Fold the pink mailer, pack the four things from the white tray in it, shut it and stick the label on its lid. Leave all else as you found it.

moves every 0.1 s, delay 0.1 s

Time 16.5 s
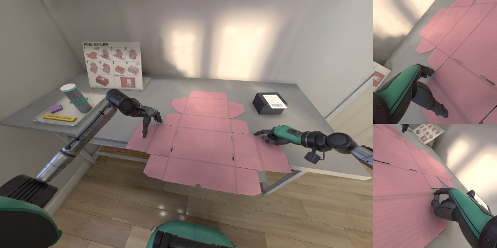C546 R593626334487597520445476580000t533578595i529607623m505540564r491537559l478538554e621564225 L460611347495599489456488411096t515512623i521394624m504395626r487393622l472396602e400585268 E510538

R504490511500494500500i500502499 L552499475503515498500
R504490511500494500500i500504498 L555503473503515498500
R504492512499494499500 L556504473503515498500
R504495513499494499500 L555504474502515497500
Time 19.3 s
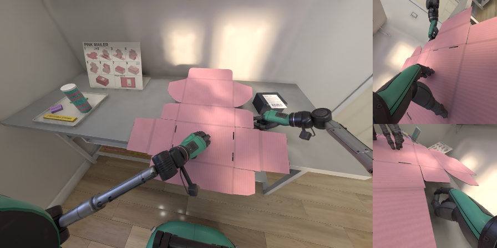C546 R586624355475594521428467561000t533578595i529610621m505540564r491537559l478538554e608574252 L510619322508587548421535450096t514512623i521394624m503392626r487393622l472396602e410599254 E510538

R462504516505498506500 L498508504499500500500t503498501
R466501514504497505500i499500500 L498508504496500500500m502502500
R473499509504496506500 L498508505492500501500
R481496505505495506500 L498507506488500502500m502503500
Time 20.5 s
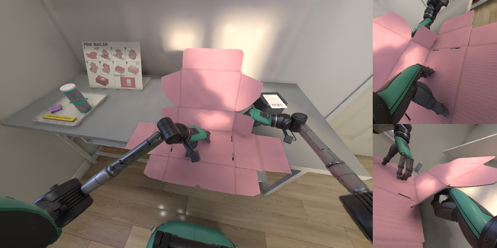C546 R563619356444578526429438533000t533578595i527607623m505540564r491537559l478538554e595581259 L510619324502600504419504442096t516511623i521394624m505394625r487393622l472396602e418596269 E510538

R498488483499488495500e510490500
R499492487499492496500i503504498
R499496493499496497500t500501499i502502498 L498508500
Ri501501499
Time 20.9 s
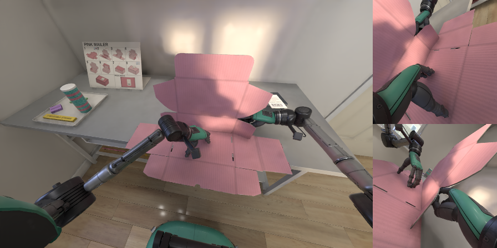C546 R562615350445582517422442524000t533577595i530611621m505540564r491537559l478538554e598578259 L510619324502600502419503441096t515512623i521394624m505393626r487393622l472396602e419596271 E510538

hold
Ri500501500 Lm499503501
hold
Rt500501498i499500500
Ri499499500 Lm498503501
Ri499499501
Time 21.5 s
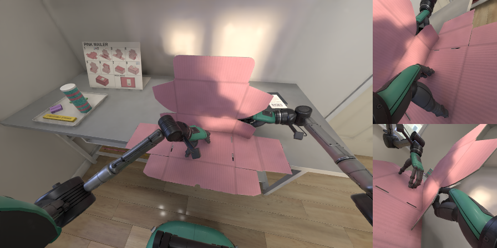C546 R562615349445582516421443523000t532578595i530612620m505540564r491537559l478538554e598578259 L510619324502600502419503441096t515512623i521394624m505393625r487393622l472396602e419596270 E510538

Rt501501499
Ri500499501
Lm499504502
hold
Rt502501499
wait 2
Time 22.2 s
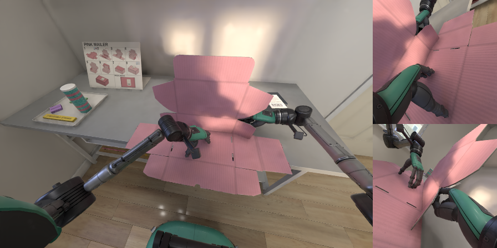C546 R562615349445582516421443523000t533578595i529610622m505540564r491537559l478538554e598578259 L510619324502600502419503441096t515512623i521394624m504394625r487393622l472396602e419596270 E510538

hold
hold
Lm498504501
hold
hold
hold
Lm499504502
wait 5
Lm499504502
hold
hold
Rt500501498
hold
Lm499504502
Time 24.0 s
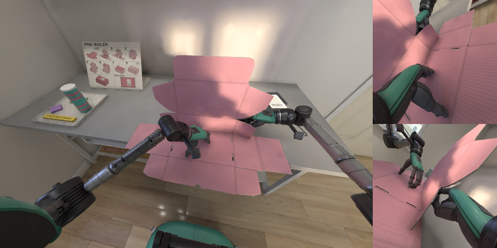C546 R562615349445582516421443523000t533578594i529610622m505540564r491537559l478538554e598578259 L510619324502600502419503441096t515512623i521394624m504394625r487393622l472396602e419596270 E510538

hold
Rt501501499
hold
hold
hold
hold
hold
Rt501501500
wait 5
Rt501500499
hold
hold
hold
Rt502500500
R501503505500501500500
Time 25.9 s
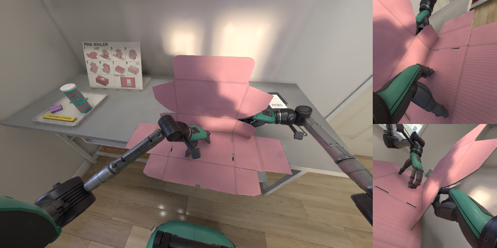C546 R562615349445582516421443523000t532578594i529610622m505540564r491537559l478538554e598578259 L510619324502600502419503441096t515512623i521394624m504394625r487393622l472396602e419596270 E510538

R505512521499506498500
R510521535498512495500
R514523531497515492500t500499501
R518520518496515491500t499500501
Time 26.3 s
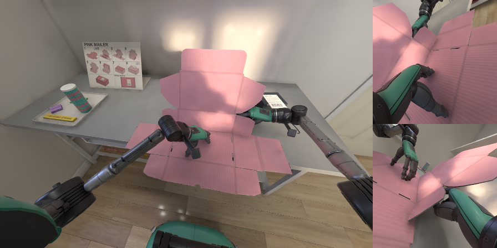C546 R565620359450584520422446533000t534578594i529610622m505540564r491537559l478538554e594576265 L510619324502600502419503441096t515512623i521394624m504393625r487393622l472396602e419596271 E510538

R522514502496515493500
R524510492497515494500t499500500
R524508487497515495500
R522505486498514495500e525501467 Lm498504501
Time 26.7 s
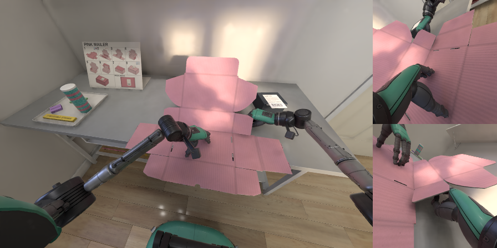C546 R574625359464590524426456551000t533578595i529610622m505540564r491537559l478538554e598578260 L510619324502600502419503441096t515512623i521394624m504393625r487393622l472396602e419596271 E510538

R519501485498512496500e523497470
R514496484498509497500e521495472
R507491483498506499500e519494474
R500486482499504499500
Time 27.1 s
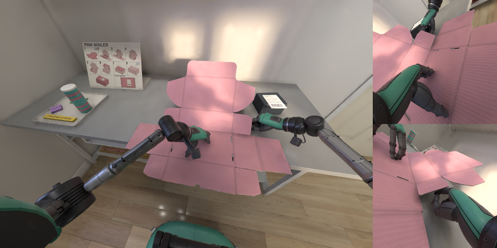C546 R581625352472593526433462564000t533578594i529610622m505540564r491537559l478538554e608577247 L510620324502600502419503441096t515512623i521394624m504393625r487393622l472396602e419596271 E510538

R492483481500503500500i500501499
R486483481501502501500 Lm499504502
R480485484501502502500i500500499
R476488487501503502500
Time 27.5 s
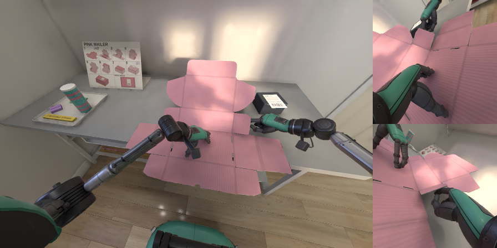C546 R578618344473592528436462566000t533578594i529610621m505540564r491537559l478538554e615573236 L510619324502600502419503441096t515512623i521394624m504393625r487393622l472396602e419596271 E510538

R472492492501503502500 Lm499505502
R471496496502502501500i501500500
R470502501502502501500
R470507506501502501500
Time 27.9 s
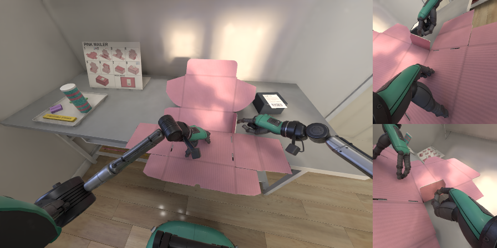C546 R565615342473591532440458568000t533578594i527608621m505540564r491537559l478538554e617572232 L510619324502600502419503441096t515512623i521394624m504394625r487393622l472396602e419596271 E510538

R471511510501502502500i502502500
R476513512501503501500e491509512 Lm500505502
R486510508501502501500e494504508
R500502502500500500500
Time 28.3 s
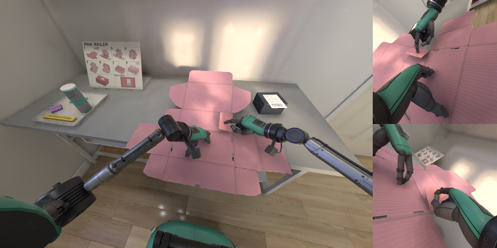C546 R556619345472590533443457570000t533578594i529610621m505540564r491537559l478538554e614575236 L510619324502600502419503441096t515512623i521394624m504393625r487393622l472396602e419596271 E510538

R525493494499497499500
R544487488498496498500
R549487481499497499500
R542489474501498501500 Lm499505502
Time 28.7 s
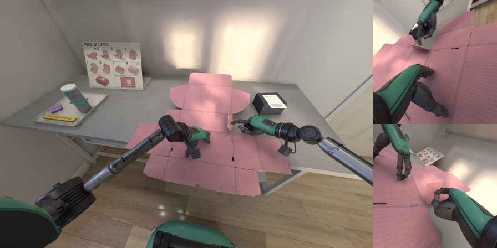C546 R567616342472591532440458568000t533578594i529610621m505540564r491537559l478538554e616573233 L510620324502600502419503441096t515512623i521394624m504393625r487393622l472396602e419596271 E510538

R530489466503500503500
R519488460504502504500i499500500e517467458
R512490463504503503500e514464464
R507493474502502502500e508472476 Lm499505502
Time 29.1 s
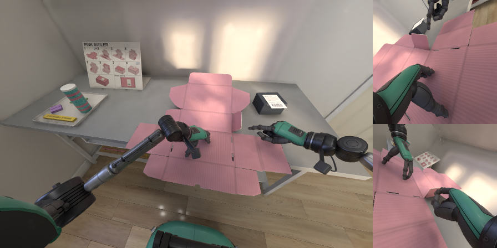C546 R578610327469588536442453566000t533578594i529610621m505540564r491537559l478538554e623563218 L510619324502600502419503441096t515512623i521394624m504393625r487393622l472396602e419596271 E510538

R504495482501501502500e504479484 Lm499505502
R504497484501501502500
R504497484502501502500
R503496484502501502500e499494482
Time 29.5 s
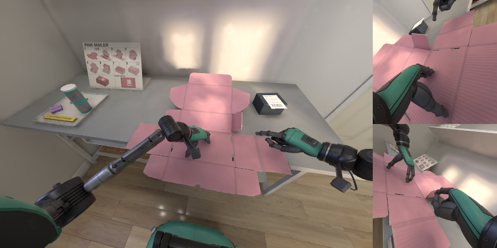C546 R579608319468586539445449566000t533578594i528610621m505540564r491537559l478538554e625553210 L511620324502600502419503441096t515512623i521394624m504394626r487393622l472396602e419596271 E510538

R503496484501501502500
R503497483501501502500 Lm499505501
R505497472505502504500
R507501457508504506500e461542435
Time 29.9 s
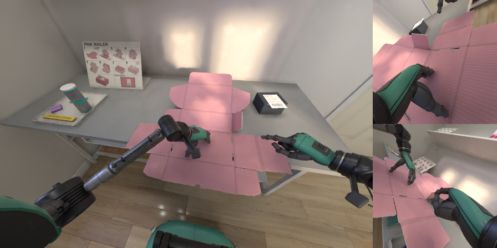C546 R580606311466584542447445565000t533578594i528610621m505540564r491537559l478538554e624552201 L510619324502600502419503441096t515512623i521394624m504394625r487393622l472396602e419596270 E510538

R508512450511505508500e443552433
R505524452514504510500e430557446
R501536459515503512500e427555466
R499544465516503512500e434548485
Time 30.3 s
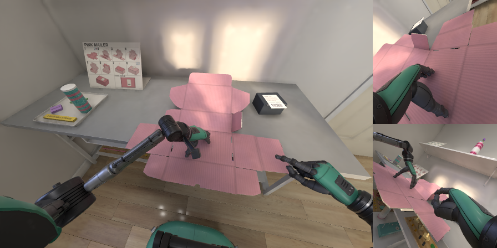C546 R583612292460570558459429557000t533578594i528610621m505540564r491537559l478538554e602572176 L510620324502600502419503441096t515512623i521394624m504393625r487393622l472396602e419596271 E510538

R497548474517502512500e441546504
R495553482516501511500e454544520
R489553495514500510500e470538532
R485550504512500509500e479533539 Lm499506502
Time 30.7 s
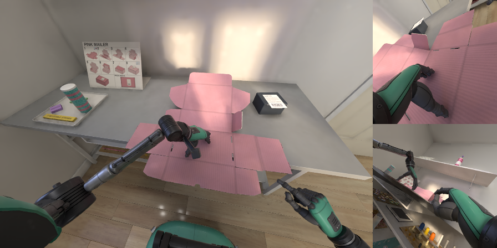C546 R582631281452548574473412540000t533578594i528610621m505540564r491537559l478538554e578591174 L510619324502600502419503441096t515512623i521394624m504393625r487393622l472396602e419596271 E510538

R477539510509499507500e477527536
R469525512506499504500e477519525
R467508511502499501500
R469494509498498499500
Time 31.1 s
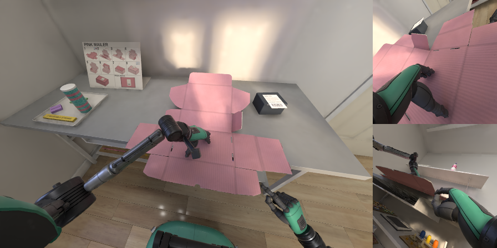C546 R572645285449534579481406529000t533578594i528610621m505540564r491537559l478538554e568602188 L510619324502600502419503441096t515512623i521394624m504394625r487393622l472396602e419596271 E510538

R477482507495496497500
R485475504494495495500
R491470502492494494500
R492468502490492492500e522482479
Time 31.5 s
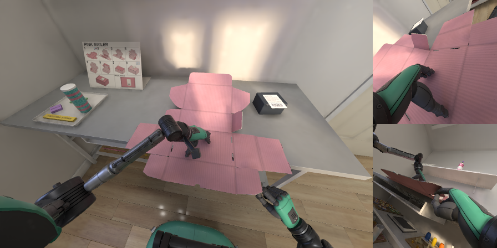C546 R563637287446542573475409534000t533578594i528609622m505540564r491537559l478538554e565600183 L510619324502600502419503441096t515512623i521394624m504393625r487393622l472396602e419596271 E510538

R489468503488491490500i501501500e531479482
R484470504487490488500i501502499
R478476505485489486500 Lm499506502
R474482507484488485500i502503499
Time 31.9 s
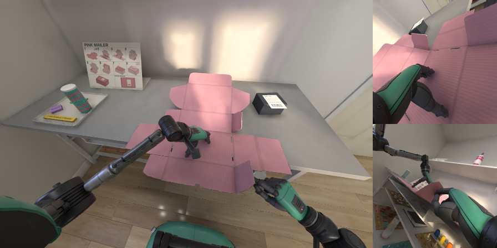C546 R558626288446563556456422544000t533578594i528608622m505540564r491537559l478538554e576593176 L510620324502600502419503441096t515512623i521394624m504394625r487393622l472396602e419596271 E510538

R473490508485488484500i502503499
R475496508487489485500i502503499
R482500506490492488500e541484527 Lm499506503
R489502505494495492500i501501499e527488521
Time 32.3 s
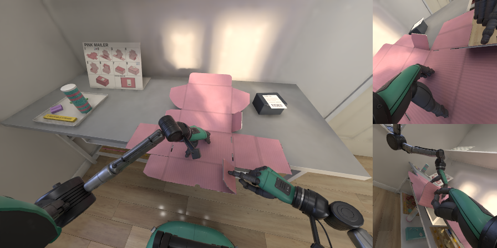C546 R548623290455583533433444549000t533578594i529611621m505540564r491537559l478538554e597584182 L510620324502600502419503441096t515512623i521394624m504394625r487393622l472396602e419596271 E510538

R494502503497498495500e513494511
Re504498504
hold
Ri500499500 Lm500505501
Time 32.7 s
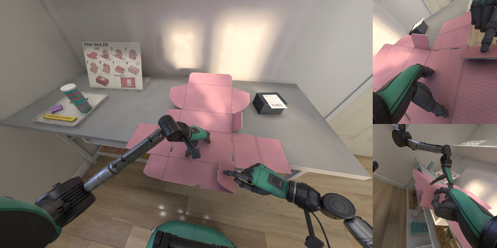C546 R546623290459587529429450549000t533578594i530611620m505540564r491537559l478538554e605580188 L511619324502600502419503441096t515512623i521394624m504394626r487393622l472396602e419596271 E510538

hold
Ri499499501
Ri499499501
R500501501 Lm499505501
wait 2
Ri499498501
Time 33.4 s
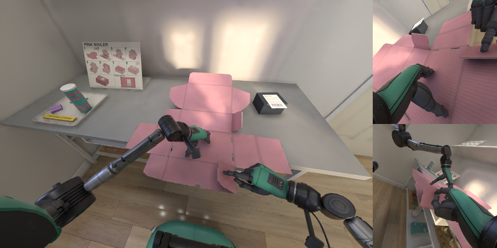C546 R546623290459587529429450549000t533578594i529610621m505540564r491537559l478538554e604581188 L510620324502600502419503441096t515512623i521394624m504393625r487393622l472396602e419596271 E510538

hold
hold
hold
hold
hold
Ri500499500 Lm499506502
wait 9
Lm499506503
hold
hold
Lm499506502
Ri501499501
hold
Lm499506501
hold
Ri499500500
Ri500501500
hold
Ri500499500
Ri500498500
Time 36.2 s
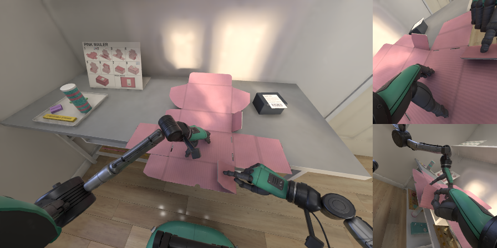C546 R546623290459587529429450549000t533578594i529610622m505540564r491537559l478538554e604581188 L510619324502600502419503441096t515512623i521394624m504394625r487393622l472396602e419596271 E510538

hold
Ri500500499
hold
Lm499505502
Ri500499501
Ri500500501
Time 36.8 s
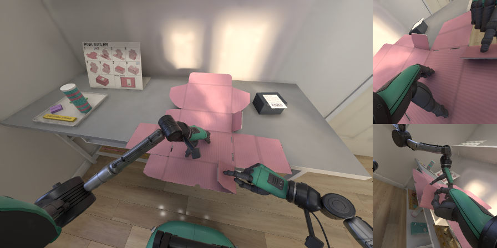C546 R546623290459587529429450549000t533578594i529610621m505540564r491537559l478538554e604581188 L510619324502600502419503441096t515512623i521394624m504394625r487393622l472396602e419596271 E510538

Ri499498501
Ri499499500
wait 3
Ri500499501
hold
Ri501500501
Lm499506501
hold
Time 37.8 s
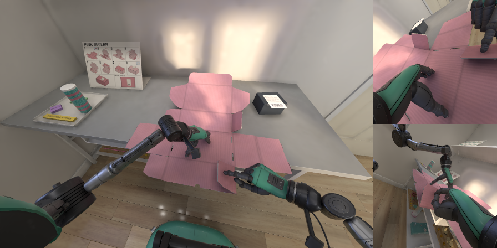C546 R546623290459587529429450549000t533578594i529610622m505540564r491537559l478538554e605581188 L510619324502600502419503441096t515512623i521394624m504393625r487393622l472396602e419596271 E510538

Ri500501499
hold
hold
R513500497507505509500i500499500 Lm499506502
R527501492514511518500i500499500
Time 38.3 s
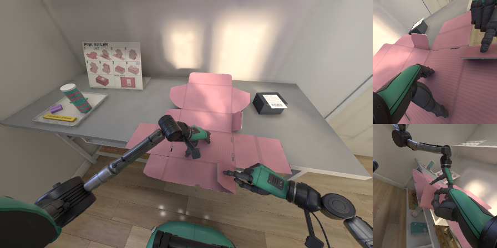C546 R546623290459587529429450549000t533578594i529610621m505540564r491537559l478538554e604581188 L510620324502600502419503441096t515512623i521394624m504393625r487393622l472396602e419596271 E510538

R537508488518515521500
R539514489518516518500 Lm499505503
R543522490516518515500
R545528490514518512500
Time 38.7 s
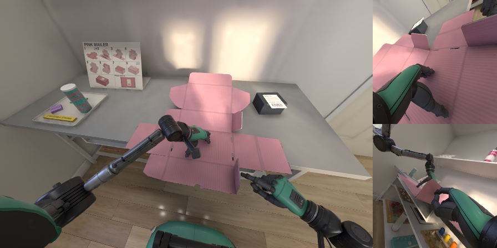C546 R558625287447565554454424546000t533578594i529609621m505540564r491537559l478538554e581589175 L510620324502600502419503441096t515512623i521394624m504393625r487393622l472396602e419596271 E510538

R542535493513518510500 Lm500506502
R535538498512518508500i500501500
R524537509510516506500e483521530
R513531519508513505500e489519533
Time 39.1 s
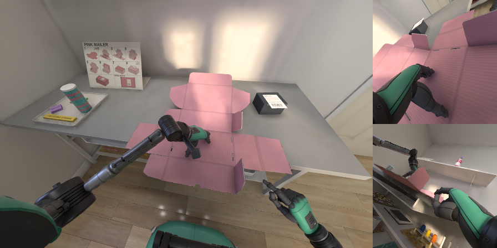C546 R576637284455544578477410538000t533578594i529610621m505540564r491537559l478538554e566598180 L510619324502600502419503441096t515512623i521394624m504394626r487393622l472396602e419596271 E510538

R503518528505510503500e491515529
R497503532502507501500 Lm499506501
R495485528499504499500
R497471520496500498500
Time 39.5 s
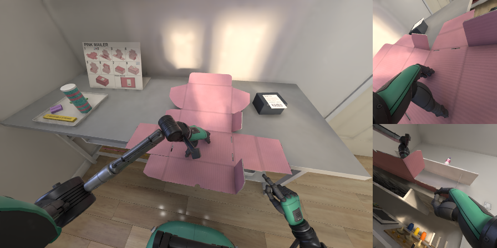C546 R579645294466535587487406533000t533578594i529610621m505540564r491537559l478538554e562605191 L510620324502600502419503441096t515512623i521394624m504394626r487393622l472396602e419596271 E510538

R502459511493494497500e518490481
R507450506492489496500e536484479
R506446506491485495500e548481485 Lm499506502
R501445509491482495500e555479495
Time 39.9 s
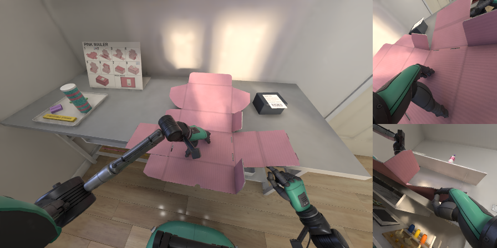C546 R579629300462544581481410539000t533578594i529609622m505540564r491537559l478538554e568601186 L510619324502600502419503441096t515512623i521394624m504393625r487393622l472396602e419596271 E510538

R489448513491481495500e555478504
R478452515491482494500i500503499e553477512
R466460517491483492500e548477519
R456469517491484491500e546477527
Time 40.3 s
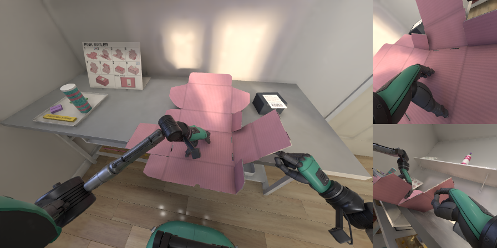C546 R574608304447557563463418544000t533578594i528608622m505540564r491537559l478538554e591592186 L510620324502600502419503441096t515512623i521394624m504394625r487393622l472396602e419596271 E510538

R449479517491485490500i501503499e544475535
R445490517490485488500
R444500517489485485500i501502499e530482556
R448507516489486484500i501502499e511499558
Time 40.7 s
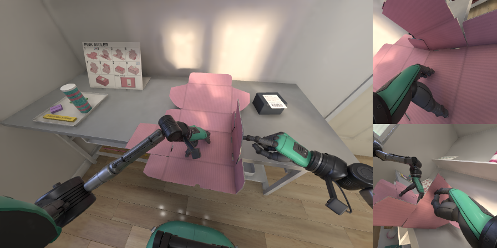C546 R554600310445573541441432543000t533578594i528610621m505540564r491537559l478538554e610581201 L510620324502600502419503441096t515512623i521394624m504394625r487393622l472396602e419596271 E510538

R466506511493491489500
R489502504498498497500i501500499
R518498495504505506500e492507476
R539495490508510512500e485511453
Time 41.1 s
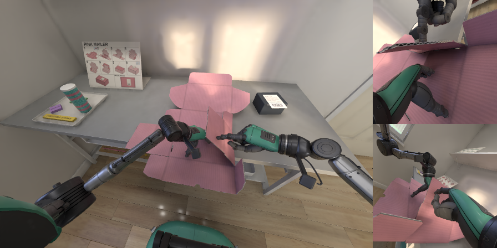C546 R541602314453584526427446541000t533578594i529612620m505540564r491537559l478538554e613581216 L511619324502600502419503441096t515512623i521394624m504394625r487393622l472396602e419596270 E510538

R551498486510514514500
R557505485511516515500i500501500
R558515482512516514500
R553525479511514512500i499498501 L497506500
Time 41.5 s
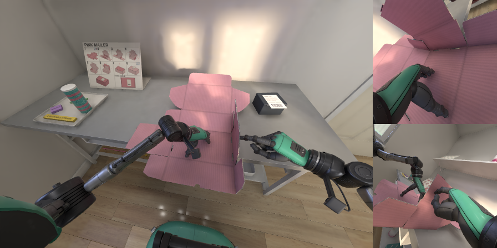C546 R559600309445570546446428544000t533578594i530612620m505540564r491537559l478538554e603587197 L510620325502600502419503441096t515512623i521394624m504393625r487393622l472396602e419596271 E510538

R538529473510508511500 L497502501
R518527467508499509500e473509485 L496497501m499506502
R497518465506490505500e490501490 L496491501
R476505469502482500500e506494495 L496484501
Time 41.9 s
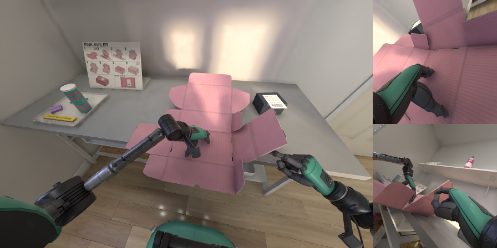C546 R574609298440553560463415538000t533578594i529610621m505540564r491537559l478538554e586594185 L510619324501600501419501441096t515512623i521394624m504395626r487393622l472396602e419596271 E510538

R459493478497477495500e518489500 L494479501m501498499
R449485491493477490500e528486509 L490478503500500500500m501495498
R447482500492481486500e532486516 L480480507500500499500
R451483506492486486500e530488521 L468481512501501497500
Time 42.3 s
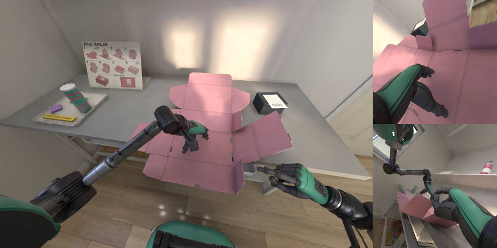C546 R559608288429558540449419528000t533578594i529610621m505540564r491537559l478538554e592590185 L507611325499600500419500441096t515512623i521394624m504396626r487393622l472396602e419594274 E510538

R457486509493492488500e526490523 L456481516502501496500
R463488511495497489500e522491524 L446481519503501496500
R466489512496500489500e520492526 L440482521503501495500
R467489513496500490500e519492531 L438482522503501495500
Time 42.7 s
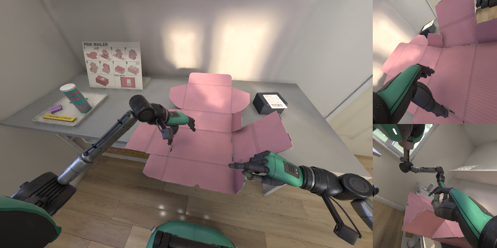C546 R541603291437574524431433527000t533578594i529610621m505540564r491537559l478538554e604586194 L490604331504600503419505442096t515512623i521394624m504394625r487393622l472396602e406589270 E510538

R468491515496500490500 L439483523503501495500
R469493517496501489500 L442484523503501495500
R471498521495501487500 L448489524503501496500
R474506529494502484500 L458495526503502497500
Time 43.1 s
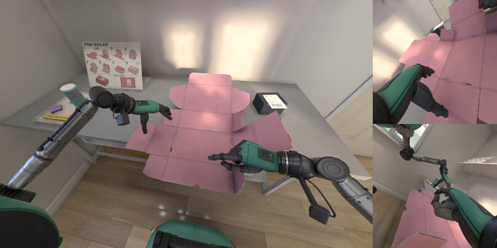C546 R529600296450584519422446531000t533578594i529610621m505540564r491537559l478538554e611583209 L466597340512599507418514444096t515512623i521394624m504394625r487393622l472396602e392580262 E510538

R479517540493504481500 L470503528501504498500
R482527549492504479500 L481511530500505499500
R484533550492502480500 L488516531500505500500
R485534544494500484500 L492518531501505500500
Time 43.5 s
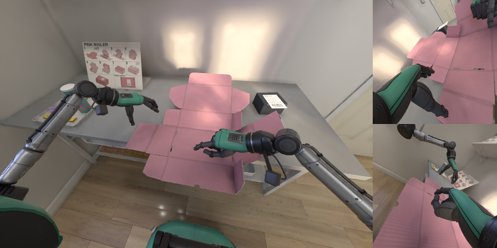C546 R521607311474596511412472539000t533578594i529610621m505540564r491537559l478538554e604587235 L452597352515598509416518448096t515512623i521394624m504394625r487393622l472396602e392579265 E510538

R486531533497498489500 L492517531501506499500
R489526520499498494500 L492517531501506499500
R494520510500498498500 L492516530501505500500
R498515504 L493515526500504500500
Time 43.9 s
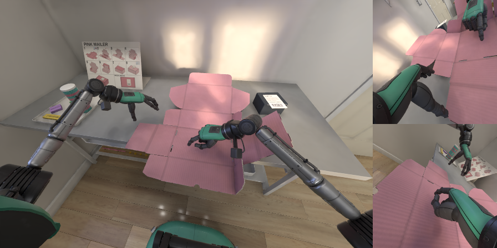C546 R516620325490599504408489539000t533578594i529610621m505540564r491537559l478538554e593589250 L448605365518598508412519456096t515512623i521394624m504394625r487393622l472396602e400579274 E510538

R499510501 L494512521500503500500
R499507500 L496508514501502500500
Ri500499501 L498504508
R500503500
